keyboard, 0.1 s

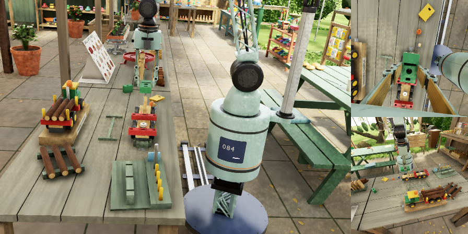R -106 469 1483, 0 100 1, 100 0 5, 55. Base. Camera 667, 3 40 92, 100 -7 0

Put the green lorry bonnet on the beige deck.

> f3 x10
